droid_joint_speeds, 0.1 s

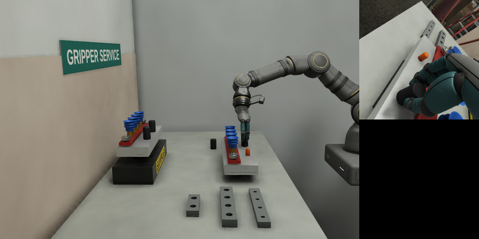R joints 19 40 37 74 14 63 -81, 538 149 94, 0 0 -100, 9 100 0, 17, tips 12 24 104, 20 52 105, 5 53 105. Torso joints 488. Base. Camera 657 1385 413, 9 -98 -20, -100 -9 -3

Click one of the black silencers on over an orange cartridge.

[0.00, 0.02, 0.00, -0.01, 0.00, 0.01, -0.01, 0.98, 0.000, 0.000, 0.000, 0.000, 0.000, 0.000, 0.000, 0.000, 0.000, 0.000, 0.000, 0.000, 0.00]
